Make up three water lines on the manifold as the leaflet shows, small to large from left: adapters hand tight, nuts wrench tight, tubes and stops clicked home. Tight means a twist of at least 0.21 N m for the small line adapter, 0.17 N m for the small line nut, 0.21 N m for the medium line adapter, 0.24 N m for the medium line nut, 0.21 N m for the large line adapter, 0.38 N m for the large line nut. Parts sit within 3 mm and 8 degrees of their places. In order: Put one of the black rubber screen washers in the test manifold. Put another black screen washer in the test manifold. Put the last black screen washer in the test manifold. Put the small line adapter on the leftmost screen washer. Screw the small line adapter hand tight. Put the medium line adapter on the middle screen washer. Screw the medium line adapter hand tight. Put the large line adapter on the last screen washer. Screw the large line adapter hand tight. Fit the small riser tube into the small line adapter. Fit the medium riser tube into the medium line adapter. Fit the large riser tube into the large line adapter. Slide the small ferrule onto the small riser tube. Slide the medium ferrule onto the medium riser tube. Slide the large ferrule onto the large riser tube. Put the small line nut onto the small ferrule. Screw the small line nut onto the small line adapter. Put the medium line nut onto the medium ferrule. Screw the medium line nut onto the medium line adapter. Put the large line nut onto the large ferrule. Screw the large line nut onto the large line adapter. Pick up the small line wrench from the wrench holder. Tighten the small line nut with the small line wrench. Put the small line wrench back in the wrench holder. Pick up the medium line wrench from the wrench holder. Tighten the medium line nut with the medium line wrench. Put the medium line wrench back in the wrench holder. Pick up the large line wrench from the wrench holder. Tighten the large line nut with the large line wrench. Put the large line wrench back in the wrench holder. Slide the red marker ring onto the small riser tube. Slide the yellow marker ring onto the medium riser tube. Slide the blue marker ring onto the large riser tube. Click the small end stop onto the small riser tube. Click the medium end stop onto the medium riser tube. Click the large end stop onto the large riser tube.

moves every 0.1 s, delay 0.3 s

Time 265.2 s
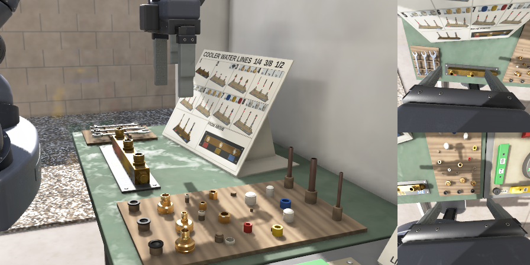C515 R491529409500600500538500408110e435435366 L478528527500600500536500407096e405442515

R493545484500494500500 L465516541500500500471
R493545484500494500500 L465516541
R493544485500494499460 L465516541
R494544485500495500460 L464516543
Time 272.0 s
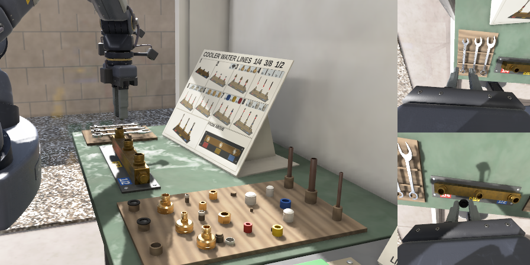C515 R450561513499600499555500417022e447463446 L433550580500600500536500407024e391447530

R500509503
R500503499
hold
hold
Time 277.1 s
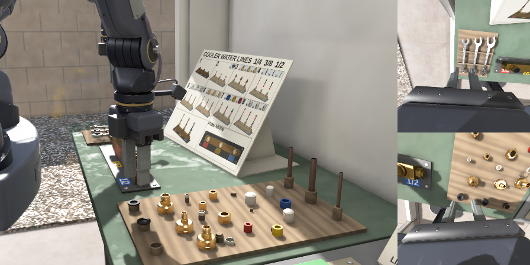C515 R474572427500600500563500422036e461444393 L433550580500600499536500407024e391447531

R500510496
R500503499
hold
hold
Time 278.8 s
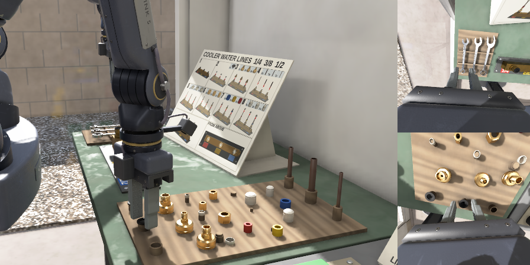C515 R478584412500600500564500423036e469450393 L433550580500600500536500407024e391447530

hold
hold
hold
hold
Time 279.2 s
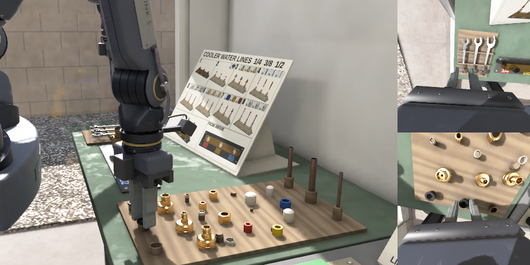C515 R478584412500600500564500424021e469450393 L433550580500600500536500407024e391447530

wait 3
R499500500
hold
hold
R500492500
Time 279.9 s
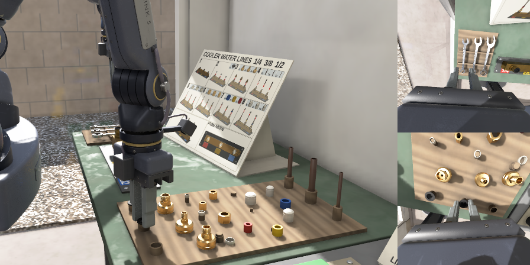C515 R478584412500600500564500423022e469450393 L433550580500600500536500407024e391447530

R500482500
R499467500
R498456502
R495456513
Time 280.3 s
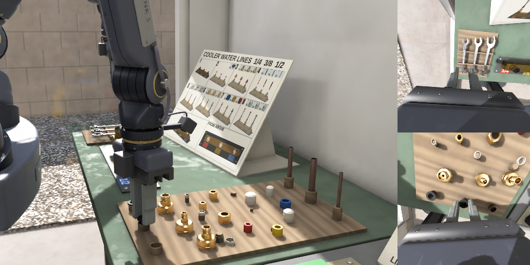C515 R478582413500600500564500424022e468450392 L433550580500600500536500407024e391447530

R493462527
R490477540
R488490548
R487498552e511505533
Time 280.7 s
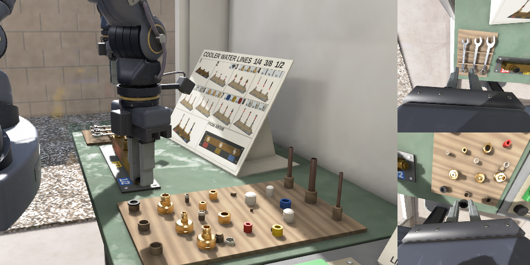C515 R477565417500600500564500423022e456441380 L432549580500600500536500407024e391447531

R486500553e511507536
R487500552e508508537
R486500553e505509539
R487500552e503510538
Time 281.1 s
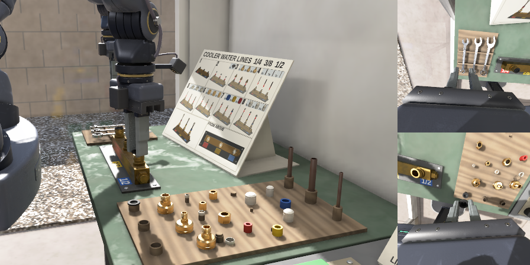C515 R472561437500600500564500424022e455440389 L433550580500600500536500407024e391447531

R487500551e501511538
R487499550e500512537
R487499552e498514538
R487500551e497515537
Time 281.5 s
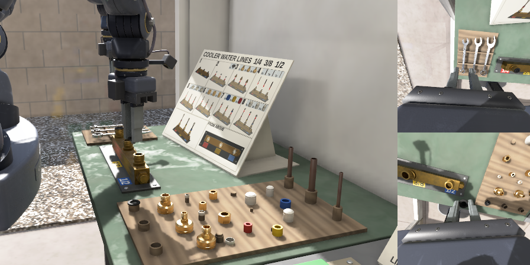C515 R466561460500600499564500423022e457444406 L433550580500600500536500407024e391447530

R487500550e495517537
R487501550e494519536
R489504544e494520533
R493509529e497517525
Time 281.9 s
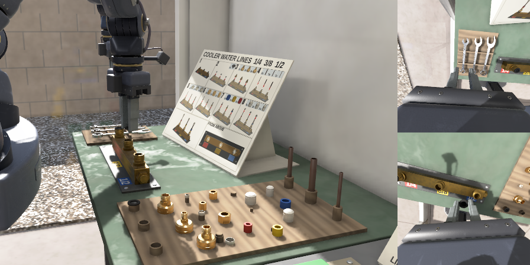C515 R461561483499600499564500423022e456450422 L433550580500600500536500407024e391447530

R496512514e500512516
R499509503e501507507
Re501503502
hold
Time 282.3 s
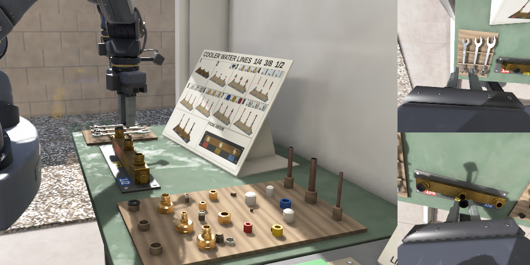C515 R457564499499600499564500423022e454457435 L433550581500600500536500407024e391447530

hold
hold
hold
R499503499
R499507499
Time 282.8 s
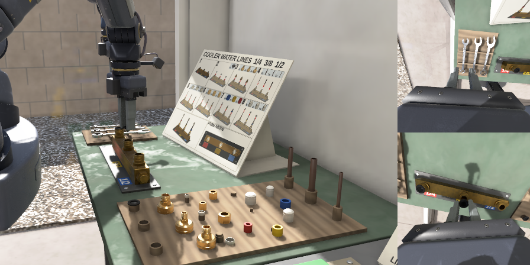C515 R457565499500600500564500424022e454459437 L433550580500600500536500407024e391447530

R499510498
R499510498
R499510498
R499508499
R499506499
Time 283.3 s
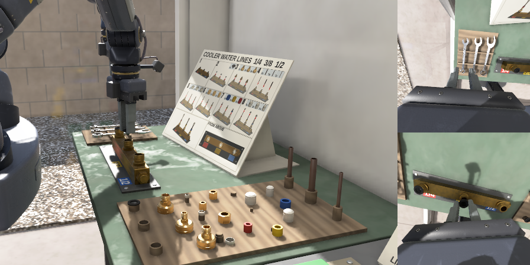C515 R457568499500600500564500424022e454460438 L433550580500600500536500407024e391447530

R500505499
R500503499
hold
hold
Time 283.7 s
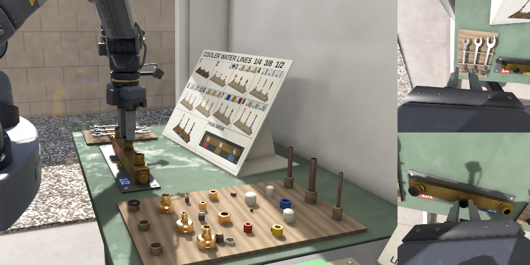C515 R456572499499600500564500424022e455462440 L433550580500600500536500407024e391447530

R499500499500500500514
hold
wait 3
R500500499
hold
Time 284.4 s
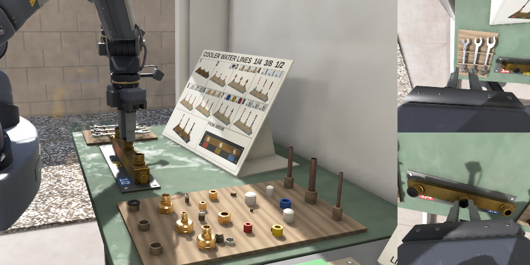C515 R456573499500600500564500423022e455462440 L433550580500600500536500407024e391447530

hold
hold
R500491498
R501483493
R503482478
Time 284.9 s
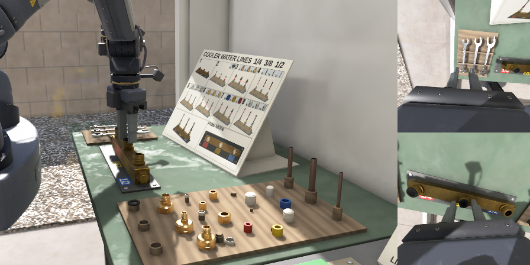C515 R456573499499600500564500424036e455463440 L433550580500600500536500407024e391447530

R506487462500499500500
R509495451
R511502447500499500500
R511505445
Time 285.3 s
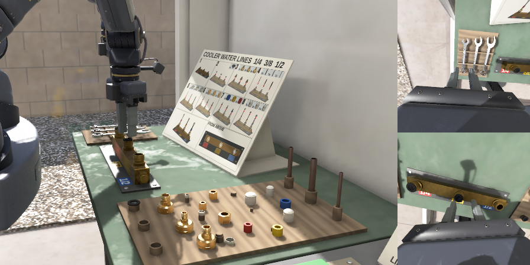C515 R458567493500600500565500424036e455458436 L433550580500600499536500407024e391447530

R510506445500499500500
R510506446
R510506446499499500500
R510506446499498500500e507494469
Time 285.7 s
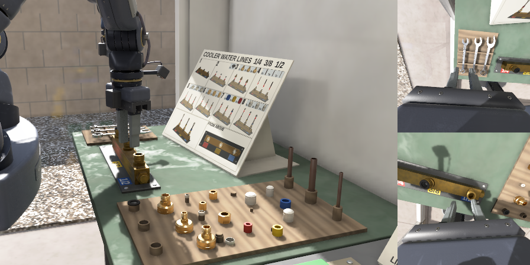C515 R462568471500600500566501425036e458450422 L433550580500600499536500407024e391447530

R510506446e507495467
R510507448500499500500
R509509451
R505512468
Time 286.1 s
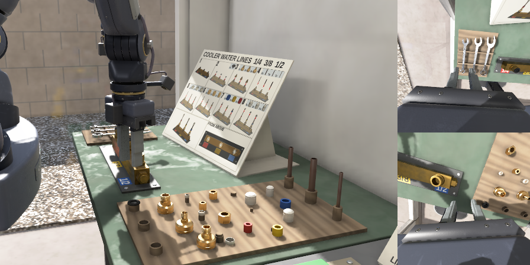C515 R467571448500600500567500426036e460447408 L433550580500600499536500407024e391447530

R502515484
R501510495
hold
hold
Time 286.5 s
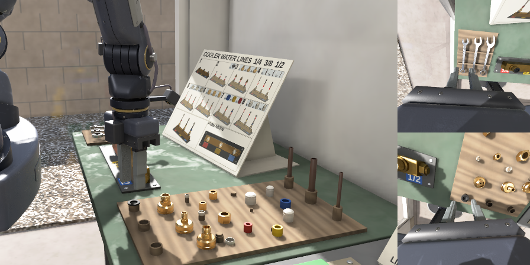C515 R471576432499600500568501427036e463446398 L433549580500600500536500407024e391447530

hold
R499502500
R499506500
R500511499
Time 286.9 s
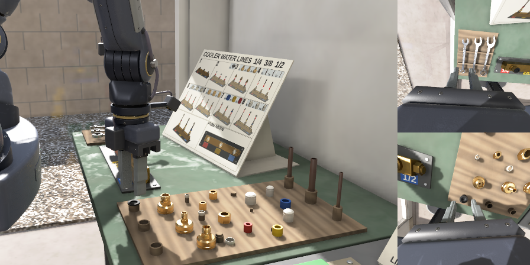C515 R471578431500600500568500427036e464447400 L433550580500600500536500407024e391447530

R500514499
R500511500
R500507499
R499504499
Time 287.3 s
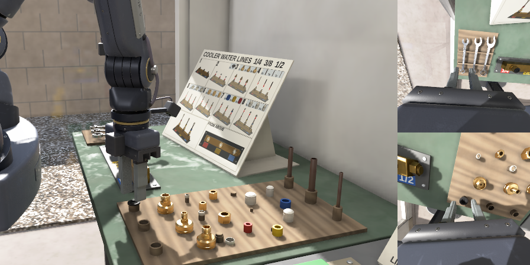C515 R471581431499600500568500426036e465449403 L433550580500600500536500407024e391447530

R499501499
hold
R500499499500500500485
hold
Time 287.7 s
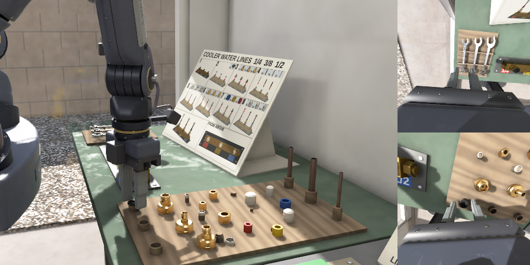C515 R471584431499600500568500426036e467451407 L433550580500600500536500407024e391447530

hold
R499500499
hold
hold
R499499499500500500497
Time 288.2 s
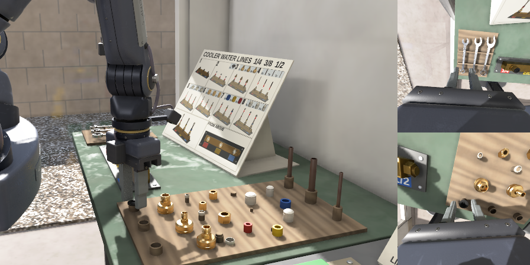C515 R471584431499600500568500426036e467451407 L433550580500600500536500407024e391447530

hold
hold
R499500499500500500508
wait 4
R499493499
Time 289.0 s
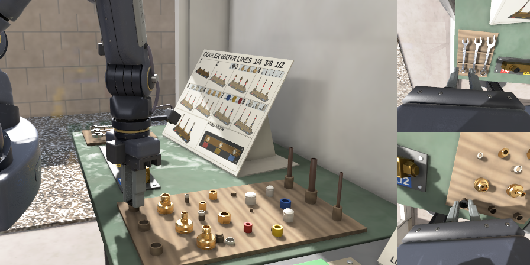C515 R471584431500600499568500427021e467451407 L433550580500600500536500407024e391447530

R499484499
R500471502
R499462507
R498458517
R497463527
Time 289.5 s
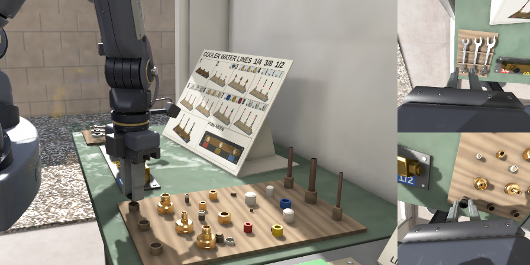C515 R471580431499600499568500426021e465449404 L433550580500600500536500407024e391447530

R497474537500500500500
R496484545
R495493549
R496498549
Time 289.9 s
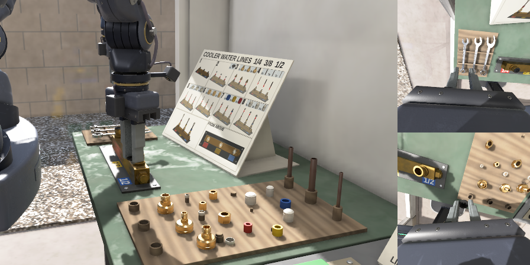C515 R470563440500600500568500426021e458442395 L432549580500600500536500407024e391447530

R496502548
R496505542
R497509526
R498512512
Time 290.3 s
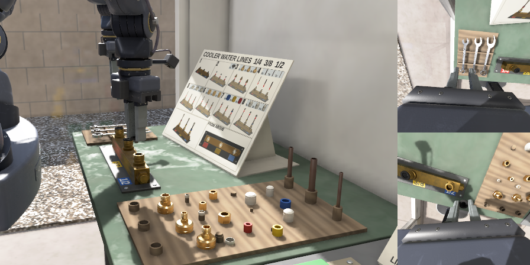C515 R468561461500600499568500426021e458445406 L433550580500600500536500407024e391447530

R500509502
hold
hold
hold
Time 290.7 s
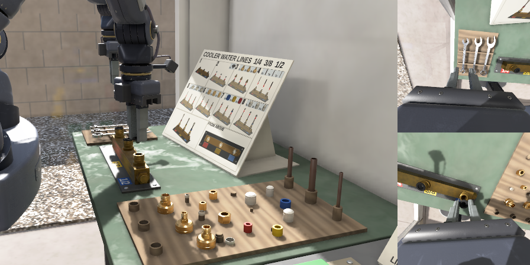C515 R467565472500600499568500426021e459450417 L433550580500600500536500407024e391447530

hold
R499503499
R499508499
R500510498
R500510498e506506504
R499509499
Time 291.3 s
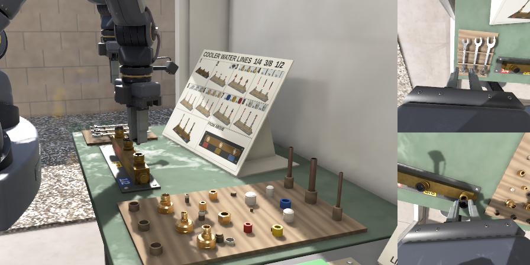C515 R467566472500600500568500426021e460450418 L433550580500600500536500407024e391447530

R499507499
R499507499
R500507498
R500503499
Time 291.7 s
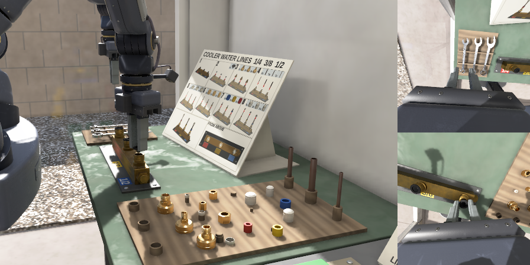C515 R467570472500600500568500426021e461452420 L433550580500600500536500407024e391447530

hold
R499500499
hold
R499500499500500500515
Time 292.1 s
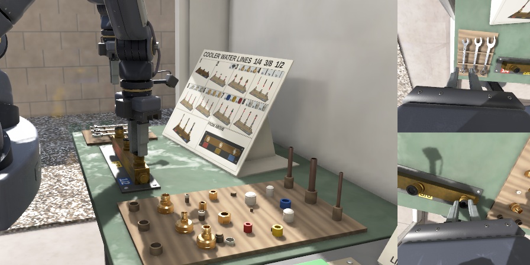C515 R467573471500600499568500426021e462454422 L433550580500600500536500407024e391447530

R499500499500500500514
hold
hold
hold
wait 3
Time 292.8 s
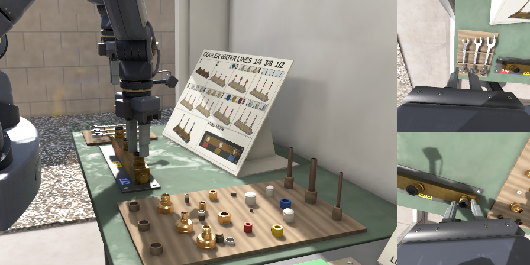C515 R467573471500600499568500426035e462454422 L433550580500600500536500407024e391447530

R501493497501497500507
R503487492501494500500
R509487477500490500500
R516493463500487500500
R520497454500486500500
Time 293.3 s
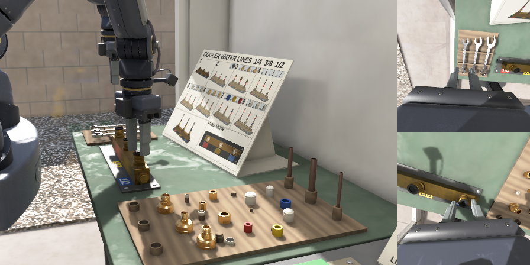C515 R468571471500600500570500428035e462453421 L433550580500600499536500407024e391447530

R521499452500486500500
R521500452500486500500
R522500450500485500500
R522500450500485500500
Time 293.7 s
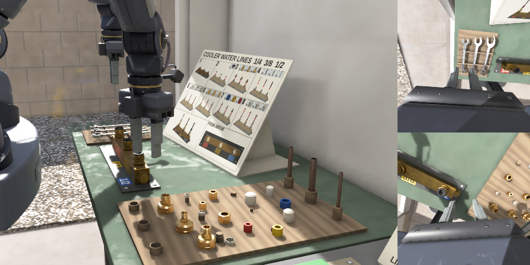C515 R475568455500600500582500443042e465450408 L433550580500600500536500407024e391447530

R521500451499486499500
R521500451499486499500
R521502452500486500500
R518508458500487500500
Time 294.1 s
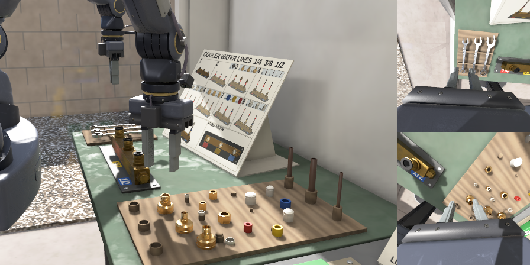C515 R485569435499600500592501462042e467449391 L433550580500600499536500407024e391447531

R516515464500489500500
R509518479499493500500
R503517491
R500510498
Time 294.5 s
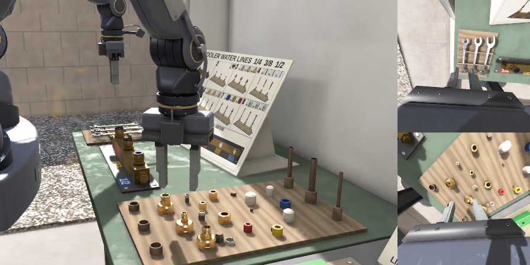C515 R493571416500600500598500481042e467449377 L433549580500600500536500407024e391447531

hold
hold
hold
R499503499
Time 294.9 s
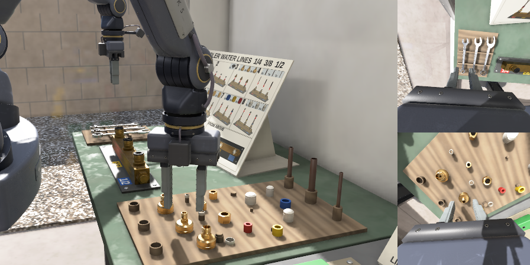C515 R495577412500600500599500485042e471453376 L433550580500600500536500407024e391447530

R499508499
R499515500
R500519500
R500517500
R500511499
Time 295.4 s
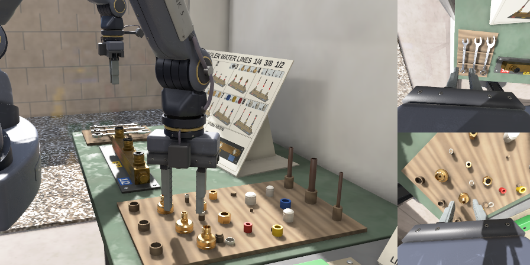C515 R495579412500600499599500485042e472454377 L433549580500600500536500407024e391447530

R499505499
hold
hold
R500499499500500500460
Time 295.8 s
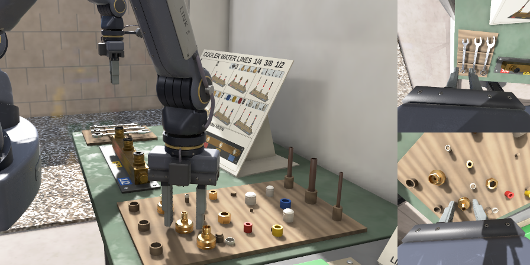C515 R495586412500600499599500485042e477458380 L433550580500600500536500407024e391447530

R500499499500500500460
R499500500501500500460
R499500500501500500464
R499500499500500500500
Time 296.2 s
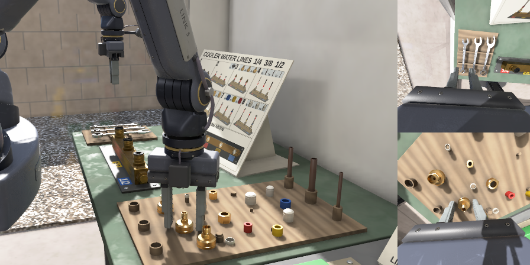C515 R495586412500600499599500485042e477458380 L433549580500600500536500407024e391447530

hold
hold
hold
hold
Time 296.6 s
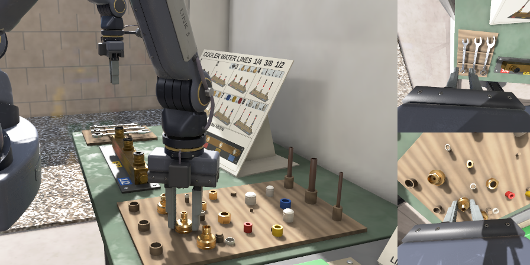C515 R495586412500600500599500485030e477458380 L433549580500600500536500407024e391447530

hold
R499492499e497497493
R499482500
R500467500
R498455503500499500500
R493453513500495500500
R488460526500491500500
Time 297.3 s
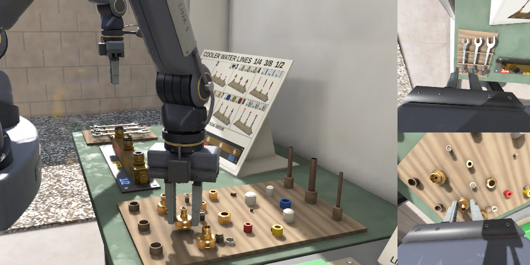C515 R495583412500600500599500485030e475456378 L433549580500600500536500407024e391447531

R483475539500487500500
R480488547500485500500
R478495550500484500500
R478497550500483500500
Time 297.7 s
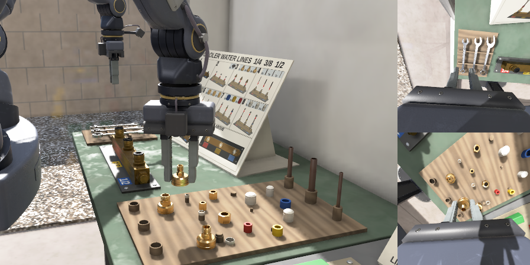C515 R493565418500600500600500491030e464447374 L432549580500600500536500407024e391447531

R478498550501483500500
R479498548501484500500
R479497549501484500500
R478497550500483500500
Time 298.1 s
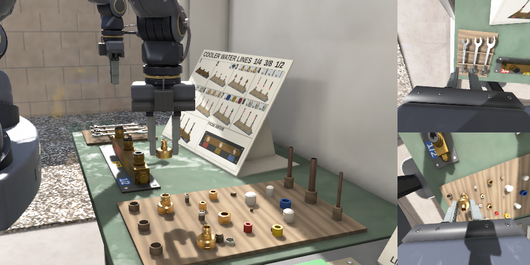C515 R484561439500600499599500515030e467448385 L433550580500600500536500407024e391447531

R478498549500483500500
R479498548501484500500
R478497550501484500500e504517536
R479497549500483500500e502518537
